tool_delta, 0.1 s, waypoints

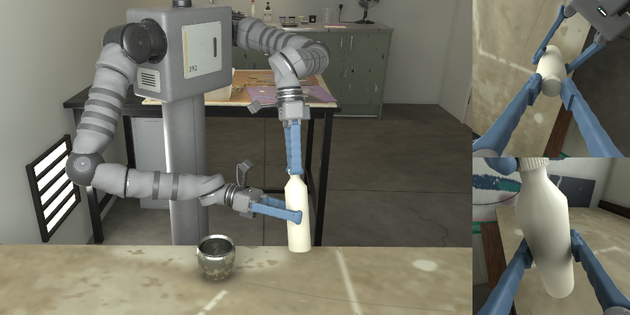R 155 549 904, 89 4 -45, -42 -28 -86, 49. L 143 441 944, 7 94 -34, -5 34 94, 28. Camera 681, 0 40 92, 100 0 0

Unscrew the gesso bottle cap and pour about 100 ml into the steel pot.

R500499500488500503494 L500501497500500411490
